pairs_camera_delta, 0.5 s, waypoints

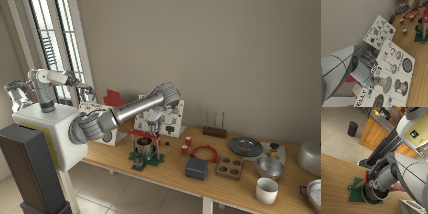R -27 169 1461, 7 90 42, -67 36 -65, 21, tips 16 33 134, 26 71 135, 7 69 135, -11 47 60. L -558 -59 1741, 6 90 42, -91 23 -35, 42, tips 14 -22 134, 25 -80 135, 7 -80 135, -11 -43 71. Base. Camera 995, -6 -90 -43

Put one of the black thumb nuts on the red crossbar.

R: position x=+4 y=+1 z=-4 rotation rx=+5.0 ry=+62.9 rz=+29.9 grip=-15 thumb thumb_x=-2 thumb_y=+19 thumb_z=-6 index index_x=-2 index_y=-12 index_z=-4 middle middle_x=+0 middle_y=-8 middle_z=-3 ring ring_x=+0 ring_y=-1 ring_z=+0 | L: position x=+0 y=+1 z=+0 rotation rx=-0.1 ry=+0.1 rz=-0.2 grip=+1 thumb thumb_x=+0 thumb_y=+1 thumb_z=+0 middle middle_x=+0 middle_y=+0 middle_z=+0 ring ring_x=+0 ring_y=-1 ring_z=+0 | base forward=+0 left=+0 turn_left=+0.0
